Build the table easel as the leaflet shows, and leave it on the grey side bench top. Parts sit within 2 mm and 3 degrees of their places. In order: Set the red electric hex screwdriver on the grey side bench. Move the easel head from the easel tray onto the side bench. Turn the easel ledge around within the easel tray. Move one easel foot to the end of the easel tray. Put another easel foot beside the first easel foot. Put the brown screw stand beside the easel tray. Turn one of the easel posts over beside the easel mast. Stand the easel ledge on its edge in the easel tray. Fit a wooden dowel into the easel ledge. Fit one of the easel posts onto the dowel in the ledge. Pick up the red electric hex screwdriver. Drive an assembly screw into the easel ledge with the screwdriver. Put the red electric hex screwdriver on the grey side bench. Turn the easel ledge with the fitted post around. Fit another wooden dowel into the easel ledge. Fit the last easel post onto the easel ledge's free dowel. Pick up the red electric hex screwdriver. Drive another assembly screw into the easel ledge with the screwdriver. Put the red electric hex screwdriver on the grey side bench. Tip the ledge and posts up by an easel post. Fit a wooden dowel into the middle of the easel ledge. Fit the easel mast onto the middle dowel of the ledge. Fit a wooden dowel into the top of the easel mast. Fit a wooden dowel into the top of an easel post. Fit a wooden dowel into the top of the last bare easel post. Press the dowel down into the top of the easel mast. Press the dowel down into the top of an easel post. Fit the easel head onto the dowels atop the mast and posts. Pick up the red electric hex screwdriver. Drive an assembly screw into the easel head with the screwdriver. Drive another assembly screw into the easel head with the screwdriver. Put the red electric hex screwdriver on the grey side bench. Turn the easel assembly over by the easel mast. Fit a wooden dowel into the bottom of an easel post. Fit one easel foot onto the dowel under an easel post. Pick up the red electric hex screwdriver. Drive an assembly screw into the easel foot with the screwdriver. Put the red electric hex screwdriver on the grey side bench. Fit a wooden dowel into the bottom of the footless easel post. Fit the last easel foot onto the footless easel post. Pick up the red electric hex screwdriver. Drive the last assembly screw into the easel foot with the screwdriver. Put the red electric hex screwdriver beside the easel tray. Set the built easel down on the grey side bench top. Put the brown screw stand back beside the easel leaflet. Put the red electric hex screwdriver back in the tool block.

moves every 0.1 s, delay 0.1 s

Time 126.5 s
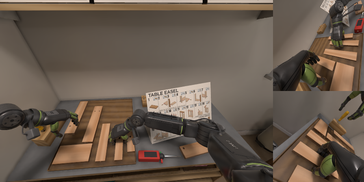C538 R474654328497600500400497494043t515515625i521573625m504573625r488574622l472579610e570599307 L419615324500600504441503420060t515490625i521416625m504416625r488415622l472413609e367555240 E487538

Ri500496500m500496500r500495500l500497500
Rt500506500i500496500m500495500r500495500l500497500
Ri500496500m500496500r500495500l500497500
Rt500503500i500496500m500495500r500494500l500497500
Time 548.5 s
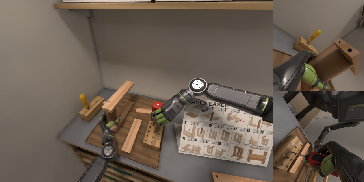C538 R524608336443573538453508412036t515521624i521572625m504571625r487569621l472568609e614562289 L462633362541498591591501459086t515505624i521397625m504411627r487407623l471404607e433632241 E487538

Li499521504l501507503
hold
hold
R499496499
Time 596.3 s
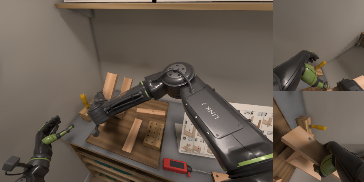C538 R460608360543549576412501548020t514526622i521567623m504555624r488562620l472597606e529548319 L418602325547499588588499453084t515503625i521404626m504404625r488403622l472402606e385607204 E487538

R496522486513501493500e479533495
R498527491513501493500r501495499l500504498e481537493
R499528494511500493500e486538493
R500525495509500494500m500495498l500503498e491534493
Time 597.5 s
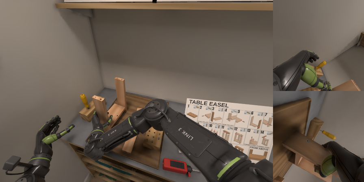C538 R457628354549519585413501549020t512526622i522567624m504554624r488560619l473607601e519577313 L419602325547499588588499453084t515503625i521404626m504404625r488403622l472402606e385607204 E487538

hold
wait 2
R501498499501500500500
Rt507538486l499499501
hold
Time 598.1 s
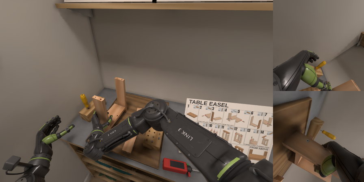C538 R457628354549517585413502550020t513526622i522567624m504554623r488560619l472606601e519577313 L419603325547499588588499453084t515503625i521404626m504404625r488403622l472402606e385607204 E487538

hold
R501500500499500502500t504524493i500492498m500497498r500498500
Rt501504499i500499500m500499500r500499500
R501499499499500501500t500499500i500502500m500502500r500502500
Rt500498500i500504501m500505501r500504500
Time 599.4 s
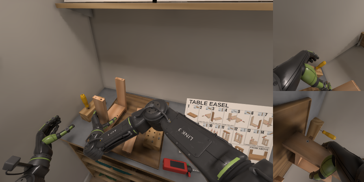C538 R457628354549519585413502550079t515500624i521594625m504593625r487593622l473601604e519577313 L419603324547499588588499453084t515503625i521404626m504404625r488403622l472402606e385607204 E487538

hold
Rl499503498
Rl499504498
hold
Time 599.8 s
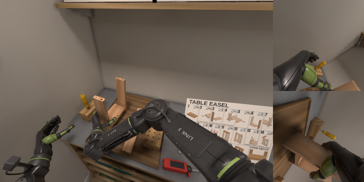C538 R457628354549519585413502550078t515500624i521594625m504593625r487593622l472602604e519577313 L419603324547499588588499453084t515503625i521404626m504404625r488403622l472402606e385607204 E487538

Rl499505497
hold
hold
R502499499499499501500
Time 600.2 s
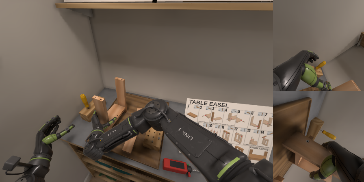C538 R457628354549519585413502550078t515500624i521594625m504593625r487593622l471606601e519577313 L419602324547499588588499453084t515503625i521404626m504404625r488403622l472402606e385607204 E487538

R502499499498499502500
R502499500l501500500
hold
Rl500499500
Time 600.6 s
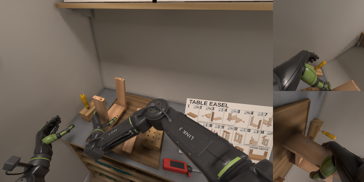C538 R457628354548521585413501549078t515500624i521594625m504593625r487593622l472606601e520577313 L419602324547499588588499453084t515503625i521404626m504404625r488403622l472402606e385607204 E487538

Rl499499501
R501499498l499499501
R497499492l500498502e498508497
R493498485500500500500l500499501e497514494
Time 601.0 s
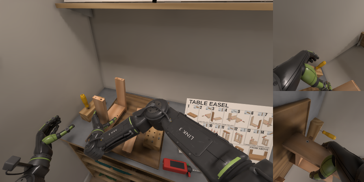C538 R457628353548521585413501549078t515500624i521594625m504593625r487593622l472604602e520578313 L419602324547499588588499453084t515503625i521404626m504404625r488403622l472402606e385607204 E487538

R490496479e495519491
R487493475e494520489
R487494475e492518488
R489494478e492515489
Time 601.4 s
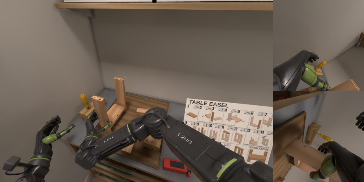C538 R451626343548521585413502549078t515500624i521594625m504593625r487593622l472604603e518586309 L419603324547499588588499453084t515503625i521404626m504404625r488403622l472402606e385607204 E487538

R492495483e493511491
R495496488e494508493
R497497492e497507494
R499498495e497507495
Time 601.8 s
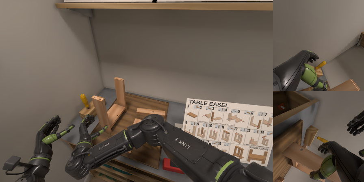C538 R448625338548521585413501549078t515500624i521594625m504593625r487593622l472604603e516591306 L419603325547499588588499453084t515503625i521404626m504404625r488403622l472402606e385607204 E487538

hold
Rl500499501
Rl500497502
Rl500495503
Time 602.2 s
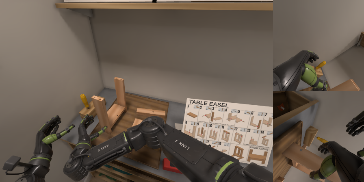C538 R448625337548521585413501549078t515500624i521594625m504593625r487593622l472602603e516591305 L419603325547499588588499453084t515503625i521404626m504404625r488403622l472402606e385607204 E487538

R502498498499499500500l501493503
R509496494495496500500e515504506
R516494490490492500500l500497501e529509510
R520493488486490500500l500498501e537513509
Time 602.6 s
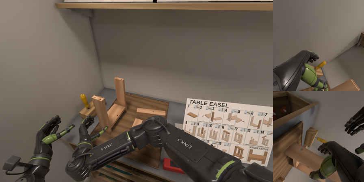C538 R451624335543528586410505543078t515500624i521594625m504593625r487593622l473595607e523593308 L419603325547499588588499453084t515503625i521404626m504404625r488403622l472402606e385607204 E487538

R522492487485490501500l500498501e538509509
R525489488485490501500l500499501e537501511
R527487489485490500500l500501500
R531482490485491500500
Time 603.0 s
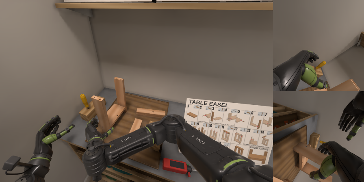C538 R460620329528548583404512526078t515500624i521594625m504593625r487593622l472594607e540594312 L419602325547499588588499453084t515503625i521404626m504404625r488403622l472402606e385607204 E487538

R536478492485492501500
R541472497485493502500
R544468503487495502500
R544466508489498502500
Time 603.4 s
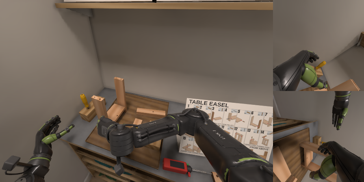C538 R477610327518565574402514511078t515500624i521594625m504593625r487593622l472595607e562588315 L418602325547499588588499453084t515503625i521404626m504404625r488403622l472402606e385607204 E487538

R543466513491501502500e547474500
R542467518492503502500
R541468522493504503500
R540470524493506503500
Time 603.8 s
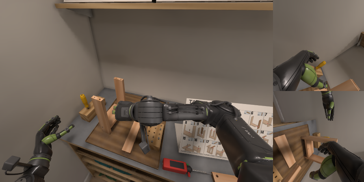C538 R494596334516574565401511512078t515500624i521594625m504593625r487593622l472595607e582578313 L418602324547499588588499453084t515503625i521404626m504404625r488403622l472402606e385607204 E487538

R538472526492508503500
R531476527491508503500
R523482526490507504500
R515487522491506504500
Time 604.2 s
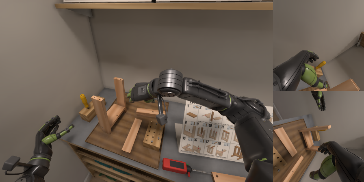C538 R508587345519583552403509521078t515500624i521594625m504593625r487593622l472595607e592571309 L418602325547499588588499453084t515503625i521404626m504404625r488403622l472402606e384607204 E487538

R510491517492505504500
R506494511494504503500
R504496506
hold
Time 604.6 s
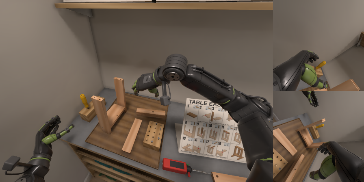C538 R511584351518588543404507526078t515500624i521594625m504593625r487593622l472595607e592570309 L418602324547499588588499453084t515503625i521404626m504404625r488403622l472402606e384607204 E487538

R501499500500500500500
hold
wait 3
R500500498
R499500498
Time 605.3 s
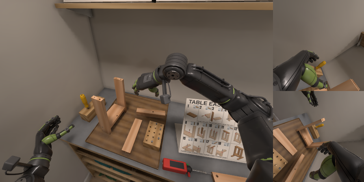C538 R511584351518588543404507526078t515500624i521594625m504593625r487593622l472595607e592570309 L418602324547499588588499453084t515503625i521404626m504404625r488403622l472402606e384607204 E487538

hold
hold
L502499500
L511497502
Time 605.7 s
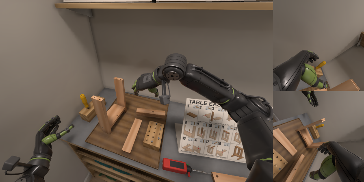C538 R510584351518588543404507526078t515500624i521594625m504593625r487593622l472595607e592570309 L418602324547499588588499453084t515503625i521404626m504404625r488403622l472402606e385607204 E487538

L521496505500499500500
L531494509
L539494511500498501500
L540494511
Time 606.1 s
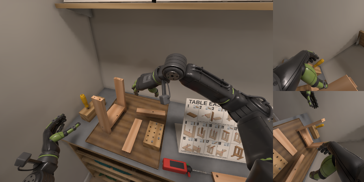C538 R510584351518588543404507526078t515500624i521594625m504593625r487593622l472595607e592570309 L428601328546499589589499454084t515503625i521404626m504404625r488403622l472402606e392616213 E487538

L537494510500499500500
L528495507500499500500
L520496505
L512497503
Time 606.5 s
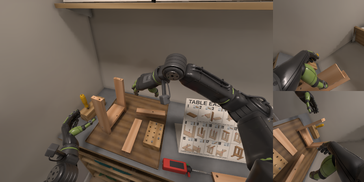C538 R510584351518588543404507526078t515500624i521594625m504593625r487593622l472595607e592570309 L442599332544500590590500456084t515503625i521404626m504404625r488403622l472402606e401624221 E487538

L507498501
L503499499500500500500
hold
L500499499
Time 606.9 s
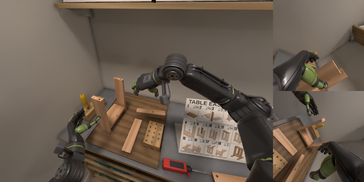C538 R510584351518588543404507526078t515500624i521594625m504593625r487593622l472595607e592570309 L445599332544500590590500456084t515503625i521404626m504404625r488403622l472402606e403625223 E487538

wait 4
L499499499
hold
L499499499
hold
hold
L505503505r500502500l500502501
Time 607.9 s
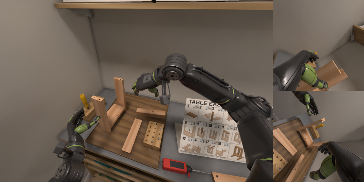C538 R510584351518588543404507526078t515500624i521594625m504593625r487593622l472595607e592570309 L445599333544500590590500456084t515503625i521404626m504404625r488403622l472402606e403625223 E487538

L510507511501500500500t500487501i500506501m500504500
L512506517t500498500i500502500m500502500
L511502520t501482500i500509501m500506500
L510499518t500505499i500498499m499500500
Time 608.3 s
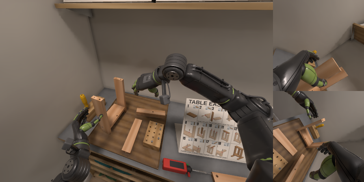C538 R510584351518588543404507526078t515500624i521594625m504593625r487593622l472595607e592570309 L449601339543499590590500457075t515496625i521407626m504406625r488405622l472404607e408627229 E487538

L508499514i500497499
L504499508m500497500
L502499504
hold
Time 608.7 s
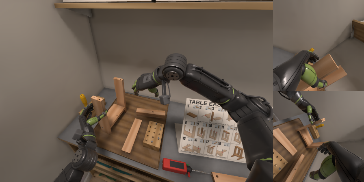C538 R510584351518588543404507526078t515500624i521594625m504593625r487593622l472595607e592570309 L452601344544499590590501456079t515500624i521406625m504406625r488405622l472404607e411628233 E487538

L500499500
Lt500495500i500506500m500505500r500504500l500504502
hold
Lt500495500i500505500m500505500r500504500l500504501
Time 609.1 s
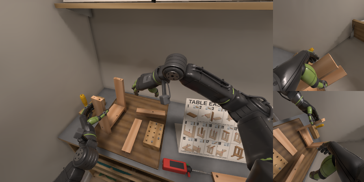C538 R510584351518588543404507526078t515500624i521594625m504593625r487593622l472595607e592570309 L452601345544499590590500456074t515498624i521409625m504408625r488407622l472407608e411628234 E487538

Lt500495500i500506500m500505500r500504500l500507501
Lt500495500m500505500r500504500l500507501
Lt500496500i500505500m500505500r500504500l500507500
Lt500496500i500505500m500505500r500504500l500505500
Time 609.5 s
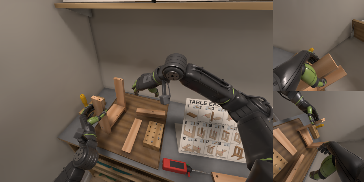C538 R510584351518588543404507526078t515500624i521594625m504593625r487593622l472595607e592570309 L452601345544499590590500456062t515492624i521416625m504415625r488412622l472415609e411628234 E487538

Lt500496500i500505500m500505500r500505500l500505500
Lt500501500i501500500m500505500r500505500l500506500
Lt500491500i500504500m500502500r500508500l500502500
Lt502469494i499515498m500506498
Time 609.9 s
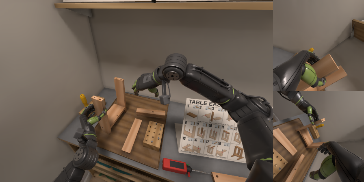C538 R510584351518588543404507526078t515500624i521594625m504593625r487593622l472595607e592570309 L452601345544499590590500456058t515492624i521418625m504419626r488418622l473423609e411628234 E487538

Lt504451485i499525495m500512497r500506499
Lt505447481i499528493m500514496r500508498
Lt505447480i500531492m500518496l500502500
Ll500503500
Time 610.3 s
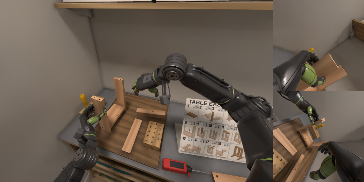C538 R510584351518588543404507526078t515500624i521594625m504593625r487593622l472595607e592570309 L452601345543499590590501457053t515487624i521419625m504419625r487418622l473422609e411628234 E487538

hold
Li499531492
hold
hold
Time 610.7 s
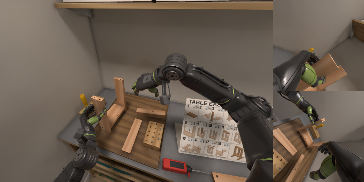C538 R510584351518588543404507526078t515500624i521594625m504593625r487593622l472595607e592570309 L452601345544499590590501456053t515487625i521419625m504419625r487419621l473424609e411628234 E487538

Rt500498500i499503500m500490499r500496500
Rt500494500i497507500m500470488r500478494l501486503
Rt500490499i495510499m502455464r502451471l505458496
Rt500490499i495508498m502465458r502455453l507446471
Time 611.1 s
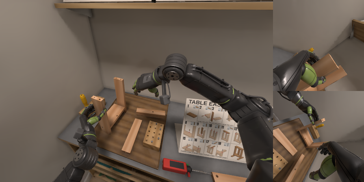C538 R510584351518588543404507526074t515496624i519600625m504569617r487576618l473584610e592570309 L452601345544499590590501456053t515487625i521419625m504419625r487419621l473424609e411628234 E487538

Ri497504499m502484470r502476455l505464453
Rr501495475
Rm500499493l499502484
Rm500500495l500501496
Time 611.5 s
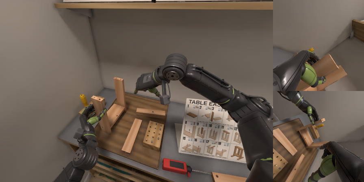C538 R510584351518588543404507526071t515488623i515605624m506543579r490540568l479538564e592570309 L452601345544499590590501456053t515487625i521419625m504419625r487419621l473424609e411628234 E487538

Rr500500499l501500498
Rl501500498
R501501499499501501500t500512502i500488502l500501497
R502509500497503502500t500517502i500483502
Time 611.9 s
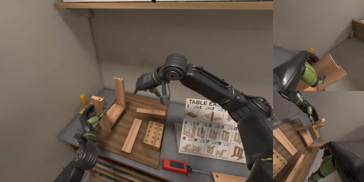C538 R510584351517589543404506526071t515488623i515605624m506544575r490540567l479539561e592570309 L452601345544499590590501456053t515487625i521419625m504419625r487419621l473424609e411628234 E487538

R505520501495505503500i500485501l500500499
R507531501493507505500t500509500i500489500
R509539502491510506500t500509500i500489500
R510545503490511507500t500510500i500489500
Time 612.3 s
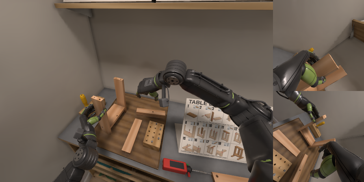C538 R513595351515593533406503534043t515506625i515585626m506544575r490540566l479539560e596577305 L452601345544499590590501456053t515487625i521419625m504419625r487419621l473424609e411628234 E487538

R511548503489512508500t500509500i500489500
R512548502488512508500t500508500i500487500
R511547502489511508500t500508500i500487500
R510542502491510507500t500510499i500493499
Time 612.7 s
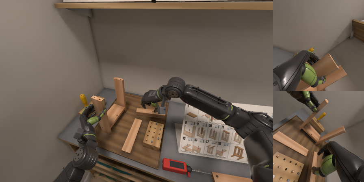C538 R517617352508599514413500550024t515518625i515569626m506543574r490540566l479539560e600585298 L452601345544499590590501456053t515487625i521419625m504419625r487419621l473424609e411628234 E487538

R508535502492509505500t500512499i500494499e505509491
R506526501494506504500t500506498i501492498r500501499
R504518500496504503500t503523492i505473490m500500497r500501498l500500498
R502510500498503502500t500502501i500500501m500501500r500501500l501500500
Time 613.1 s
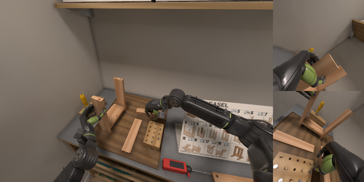C538 R520631353501600502420500560006t515530623i516558624m506543574r490540566l479539560e602588294 L452601345544499590590501456053t515487625i521419625m504419625r487419621l473424609e411628234 E487538

R501505500499502501500m500500501r500500501
Rt500496502i499507503l500500501
Rt500499501i499505501 Lt504447479r501508499
R499499499500500500500
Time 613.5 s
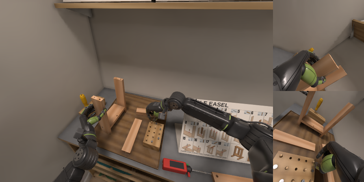C538 R521634353500600500421500562004t515532624i516558625m506544575r490540566l479539560e602589294 L452601345544499590590501456053t515487625i521419625m504419625r487419621l473424609e411628234 E487538

hold
Ri500501500
hold
hold
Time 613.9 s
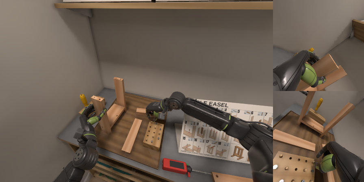C538 R521634353500600500421500562005t515532625i516561625m506544575r490540566l478539560e602589294 L452601345544499590590501456053t515487625i521419625m504419625r488419622l473424609e411628234 E487538

hold
hold
hold
R499498498
